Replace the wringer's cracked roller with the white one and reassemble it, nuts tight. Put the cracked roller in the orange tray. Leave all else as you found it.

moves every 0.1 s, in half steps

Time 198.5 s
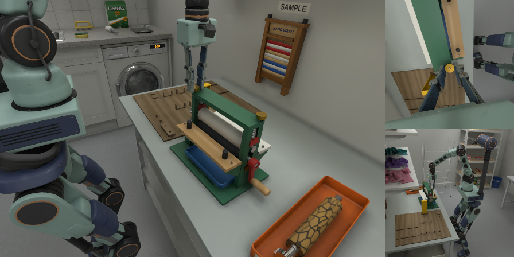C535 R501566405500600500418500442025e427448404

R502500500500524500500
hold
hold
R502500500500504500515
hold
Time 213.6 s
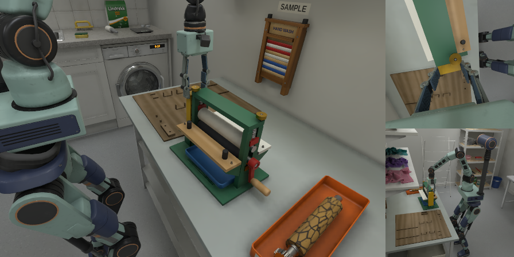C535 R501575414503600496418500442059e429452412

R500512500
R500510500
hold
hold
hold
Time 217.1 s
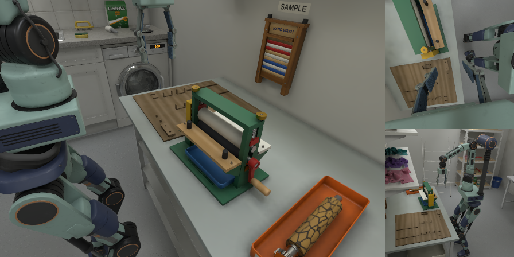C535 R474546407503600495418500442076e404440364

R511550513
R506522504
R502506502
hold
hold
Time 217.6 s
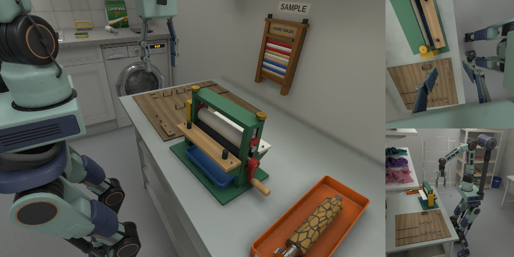C535 R475551408503600496418500442076e406440371

hold
hold
hold
hold
hold
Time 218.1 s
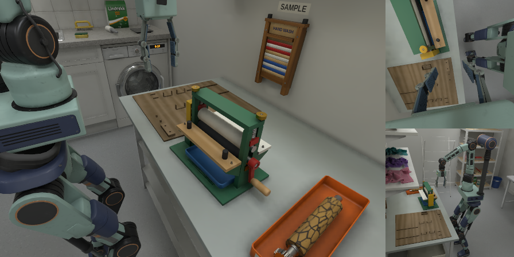C535 R475551408503600496418500442076e406440371

done
